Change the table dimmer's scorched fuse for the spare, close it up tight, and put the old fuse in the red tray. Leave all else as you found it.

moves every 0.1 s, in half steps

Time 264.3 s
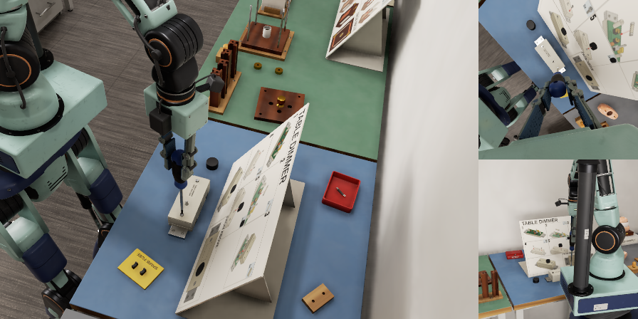C549 R484671388500600500580500440031e424550427

R499510499
R497516500500508500500
R499512501500544500500
R497506503500584500500
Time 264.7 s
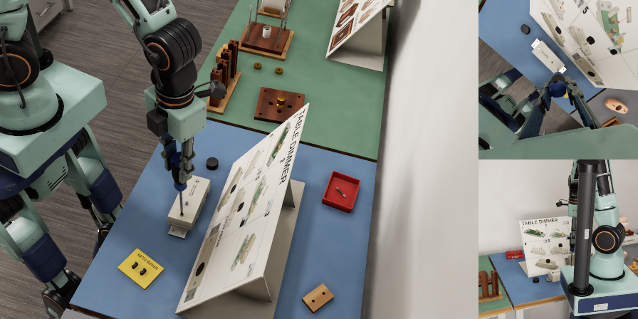C549 R484672388500600500564500423031e425550428

R499506504500604500500e509506522
R499506504500608500500
R500506506499608501500
R500506506500608500500e517510535
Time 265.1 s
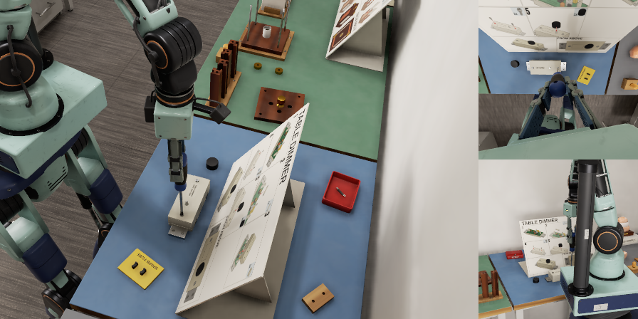C549 R484672389500600500489500401031e427551432

R502506504499608499500
R502506504497608500500
R503506503499608501500e532520551
R503506503500608500500
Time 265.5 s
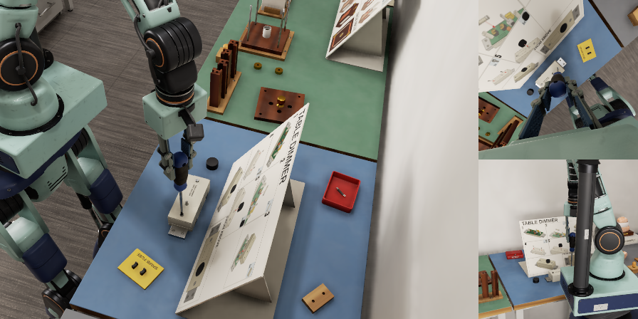C549 R484672390500600501420501440031e431554441

R503506503497610500500e540532563
R506506503497608500500
R504506501499608501500
R506506500499608501500
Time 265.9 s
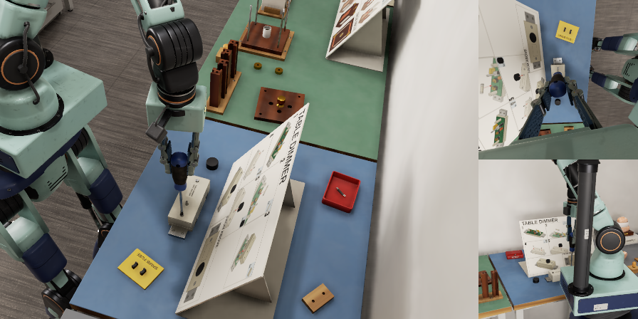C549 R485672390501600501401500517031e439561453

R504506498499608501500e547556562
R504506498497608503500
R503506500497608503500
R501506499496610502500
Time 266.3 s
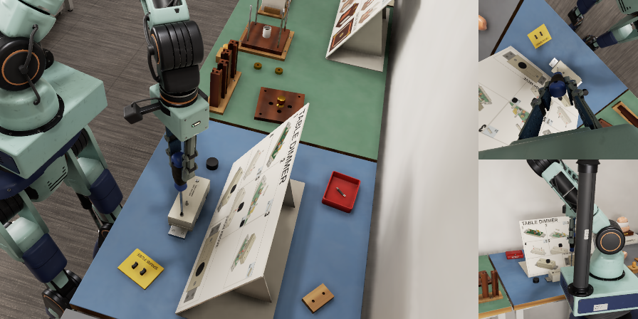C549 R486672390501600501445500583031e449572463

R500506497499608501500
R501506496499608501500
R500506497499610501500
R500506497497610503500e539566528
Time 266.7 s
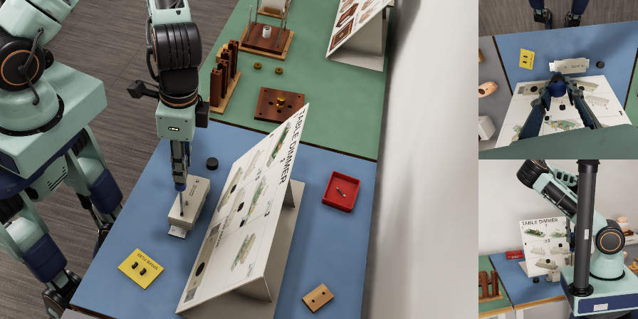C549 R486672389501600501521499598031e456583470

R499506499499612501500
R497506497499602501500
R499506499499566501500
hold
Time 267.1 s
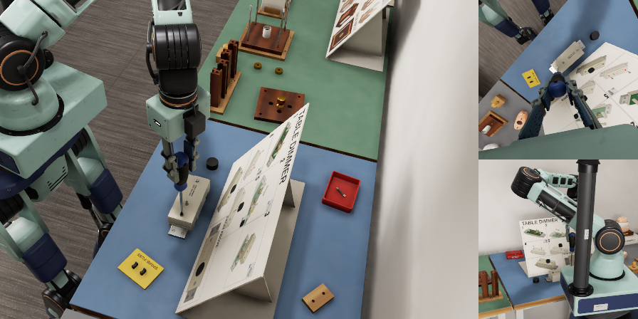C549 R486672389500600500571500571031e462593473

hold
hold
Re510520507
Re519538509
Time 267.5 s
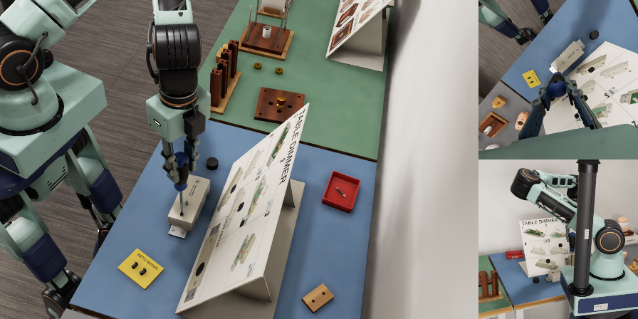C549 R486672389500600500571500571031e463594473

Re522546509
Re520548510
R499502501499494501500
R499498501499482501500e500504503
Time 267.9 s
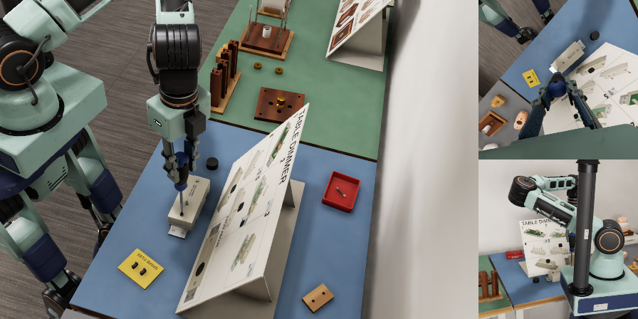C549 R486672389500600500568500573031e466601475

R501480499499478501500
R508456497499482501500
R525434493496474502500
R541420494496460502500
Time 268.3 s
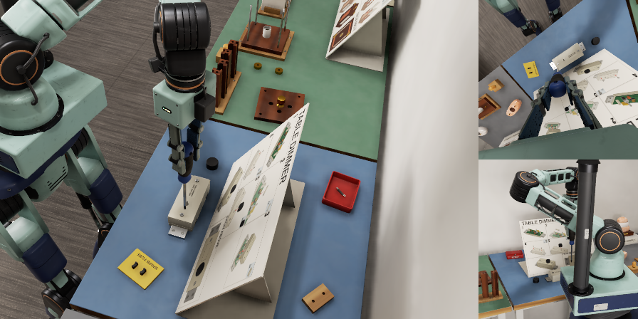C549 R489661388499600498552502585031e464597474

R546412515493438502500e472462501
R539414541490420502500
R527422568489408503500
R518438587489404503500
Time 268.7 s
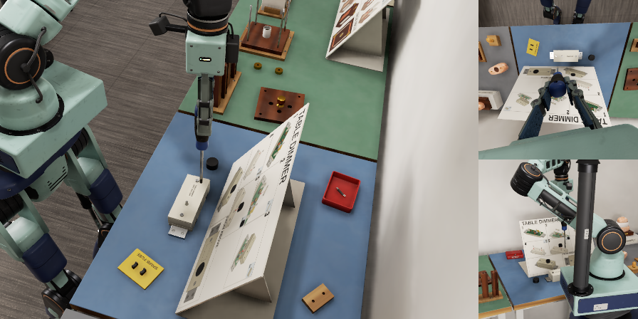C549 R497644398501599490493510599031e453588478

R516454598490402505500
R516466604489402506500
R519476604487404505500e411486538
R526484605487404505500
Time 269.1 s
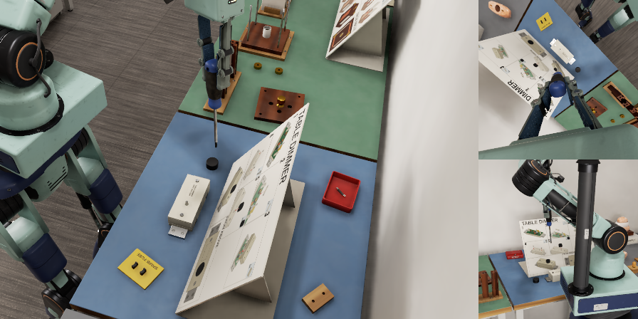C549 R500637418506598483434517573031e432583489

R534490605486404503500
R543494601485404502500e446506521
R552502594483404501500e482548540
R562514589480404501500e510582555
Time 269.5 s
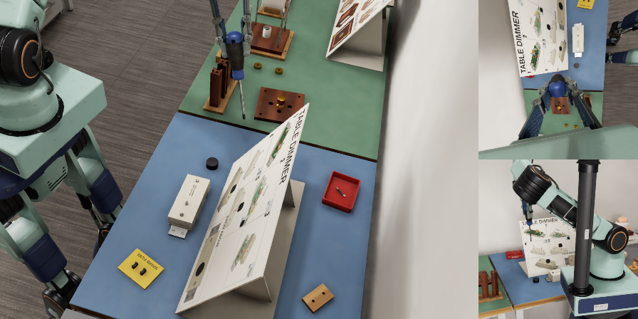C549 R511636443520596480402520498031e421586495

R567530578479406500500e516590550
R572544566476408497500e516588542
R570566548473412494500e512592538
R562584530474420493500e510596534
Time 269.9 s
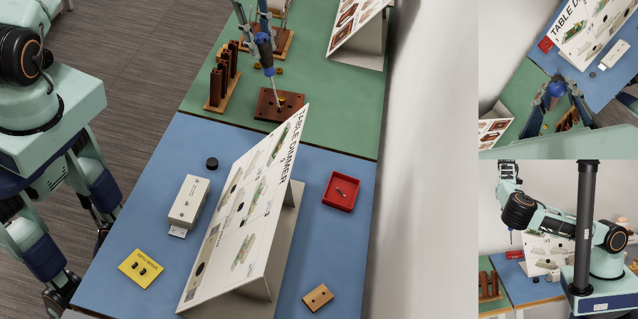C549 R526648456536591480427514433031e424606505

R550600511476432491500e508608529
R534606493477446493500e509614522
R519610479481460494500e508618515
R507610471486470495500
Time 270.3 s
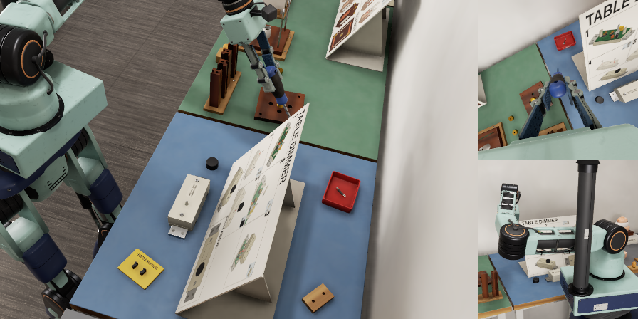C549 R533671455547586482458504409031e426630510

R501600469488478495500
R499584475490484496500e503614494
R495566485494490497500e505626488
R495552493e498590487
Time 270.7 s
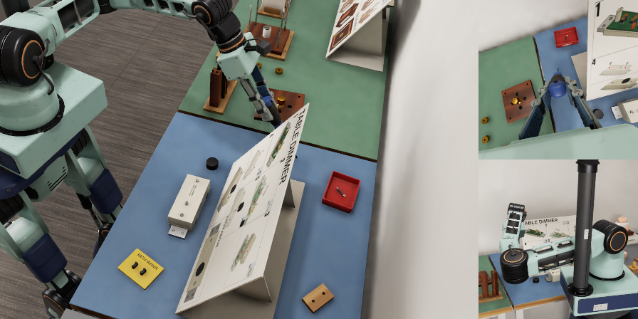C549 R533689451552584483469500405031e425652509

R494528497e501544490
R499510499
hold
R500506500
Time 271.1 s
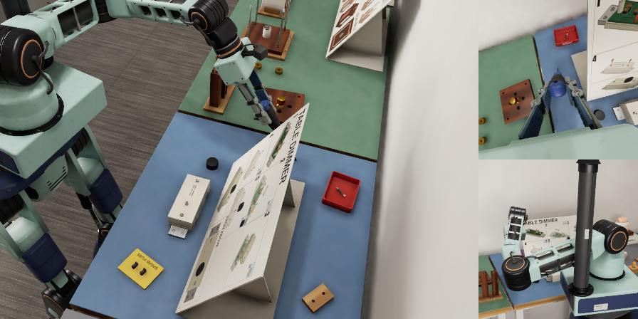C549 R532690451553583482469500405031e424658508

hold
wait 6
R486520503503500511515e510506495
R471534508507500520500e508506497
R465542509508500524500e509484502
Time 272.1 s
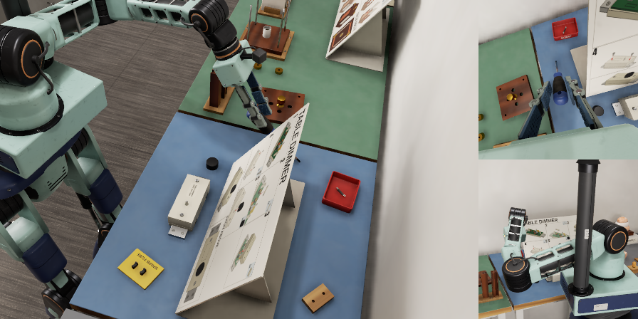C549 R529694452548586484469500405041e424659508

R461542510507500525500e509468505
R464544510507500525500e511474502
R466550510510500525500e518486498
R473554508508500524500e521494495
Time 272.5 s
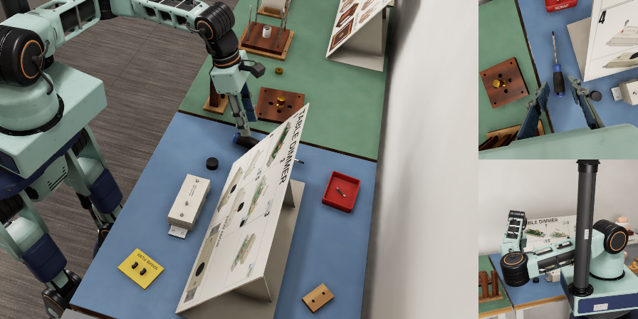C549 R521704454532594490469500405046e427655508

R478554507508500524500e527498492
R482550505507500522500e528502490
R487546502507500520500
R492540503505500515500
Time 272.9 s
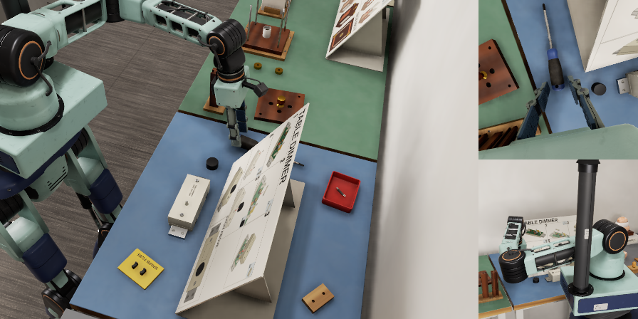C549 R517715455516599495469500405046e432655506

R494532503505500513500
R497518500
R500506500
R500500500500500500500
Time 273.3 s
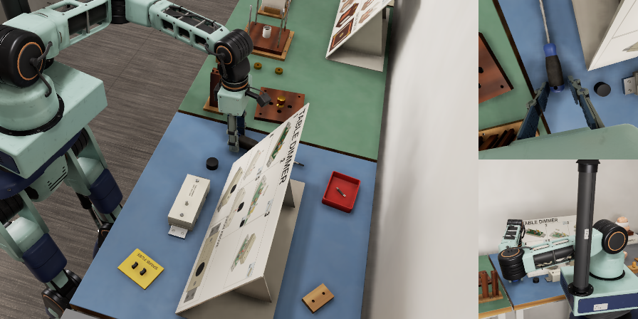C549 R517720455510599497469500405046e435655505

hold
hold
R500474500e503494500
R499446501e503478503
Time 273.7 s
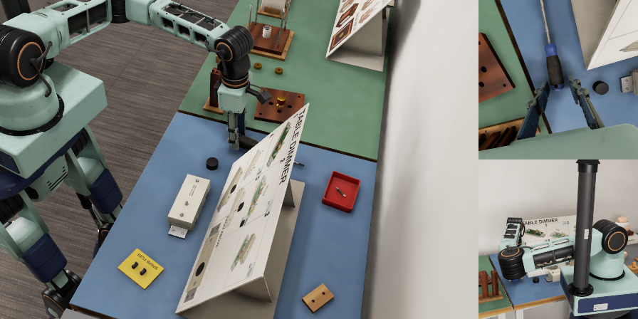C549 R517716455510599497469500405046e435654505

R486420498500496500500e499460507
R471402496499494501500e489450512
R463392496499492501500e488446510
R460388496500490503500e484424512
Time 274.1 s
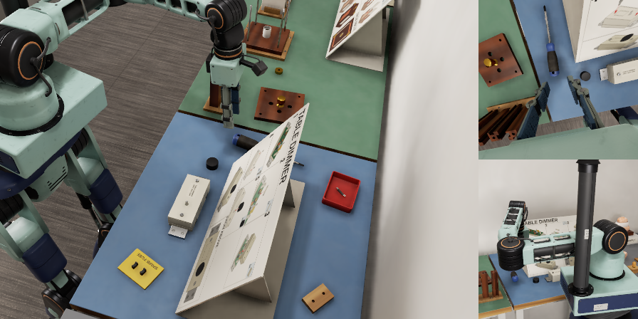C549 R510694455510599497474500403046e434644507

R459388492500490503500e478404509
R457392488499490501500e473394503
R454398474497488503500e474398495
R449400461497486503500e483414489
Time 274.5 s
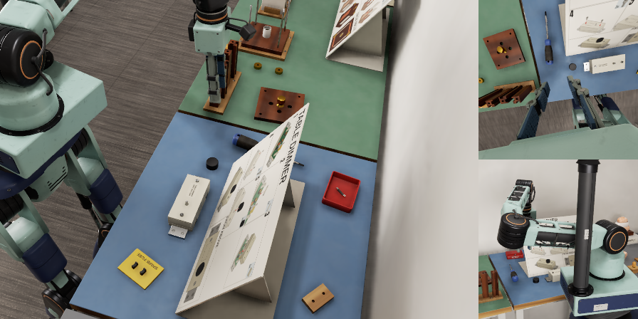C549 R500671450510599497482499402046e428622508

R447400454499486504500e484416485
R447402451499486504500e478402477
R446412443497486503500e480410471
R446420432497484503500e490426469
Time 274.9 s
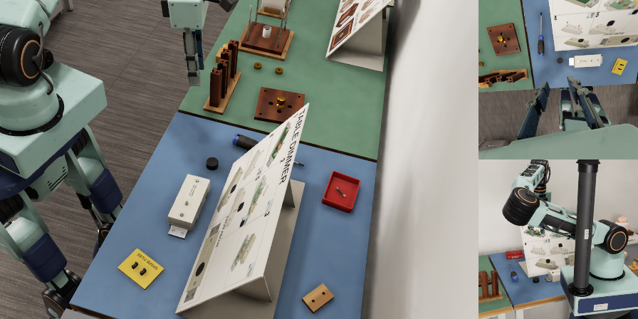C549 R488650439509600498493499400046e424602504

R446424426497482503500e500434467
R445426420497482503500e501434463
R445434418497482503500e502432456
R445438412497480503500e502432450
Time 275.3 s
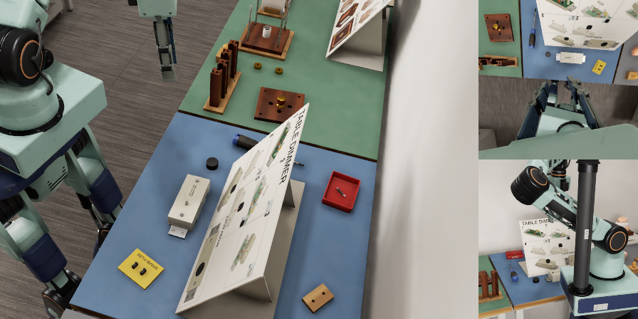C549 R476635421508600499507498400046e423587495

R446444408496478504500
R445448403496478504500
R446456399499476504500
R450466397499474504500e504438428
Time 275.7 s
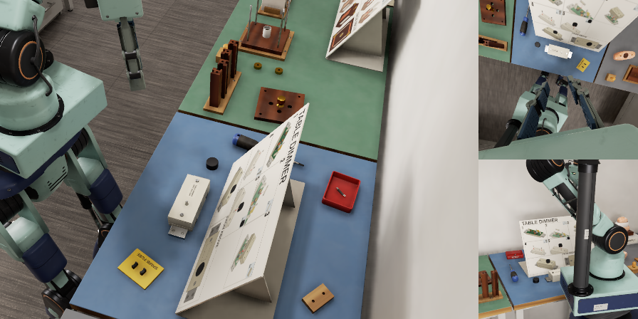C549 R464625400506600500525499403046e422572481

R453474397496470504500e510450430
R456482403496468504500
R462498405496464504500e502456426
R472518412496458504500e523472437
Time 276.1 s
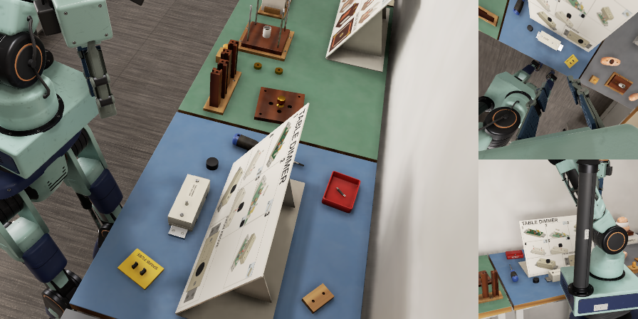C549 R454623380504600501549499413046e423560464

R493546445496452504500e525488461
R516570485497452503500e518500486
R532582518497458503500e509506508
R540584539496466502500
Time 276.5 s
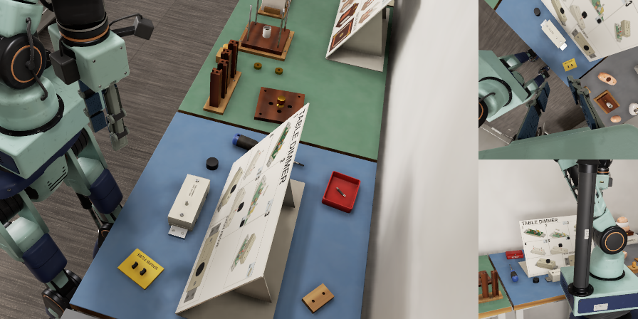C549 R458638378501600501574500433046e427559459

R546584556497472500500
R550584564499476501500
R550582567499480501500
R550582567500482500500
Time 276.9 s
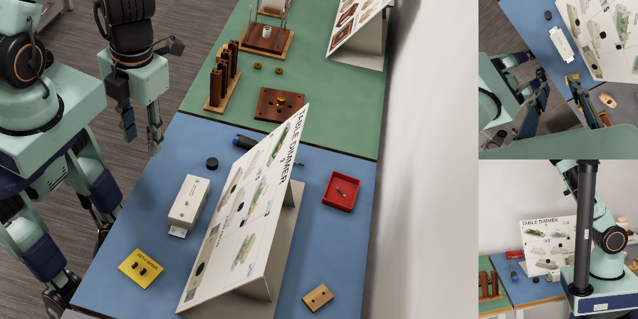C549 R469657392499600500585501447046e426561464

R548582569500484500500e509512517
R550580570500486500500e516516518
R550582570500486497500e522516515
R550584570501488499500e529520516
